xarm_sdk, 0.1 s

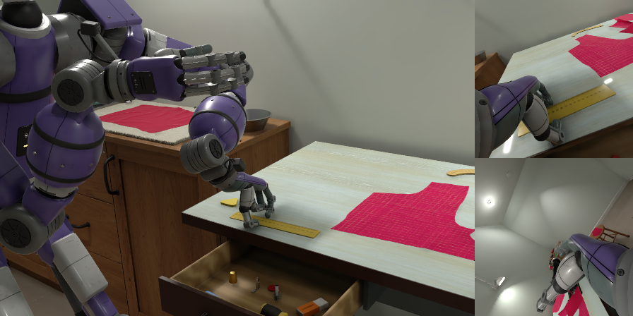R 516 55 407, 45 89 13, 89 -44 -4, 96, tips 15 -12 123, 21 106 124, 4 106 125, -13 107 122. L 402 303 -2, 30 1 -95, 5 -100 0, 22, tips 17 -19 107, 17 -68 108, 6 -43 68, -10 -42 60. Camera 1034 -572 524, -59 74 -33, 79 61 -5
right.set_servo_cartesian([515.9, 55.0, 407.0, -16.1, -82.1, -100.4])
right.set_gripper_position(850)
right.move_thumb(15.0, -12.0, 123.1)
right.move_index(21.1, 105.6, 124.2)
right.move_middle(3.9, 106.3, 125.3)
right.move_ring(-12.5, 106.7, 121.6)
left.set_servo_cartesian([402.4, 303.5, -2.2, 179.8, -17.4, 3.0])
left.set_gripper_position(191)
left.move_thumb(17.1, -19.1, 106.8)
left.move_index(17.4, -67.8, 107.9)
left.move_middle(6.2, -43.4, 68.0)
left.move_ring(-10.0, -41.9, 60.2)

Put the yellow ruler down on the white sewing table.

right.set_servo_cartesian([515.9, 55.1, 406.9, -16.2, -82.1, -100.4])
left.set_servo_cartesian([402.4, 303.3, -1.9, 179.8, -17.5, 3.0])
left.set_gripper_position(276)
left.move_thumb(16.1, -14.3, 107.9)
left.move_index(16.3, -77.9, 107.9)
left.move_middle(6.2, -43.4, 72.6)
left.move_ring(-10.0, -40.8, 64.3)
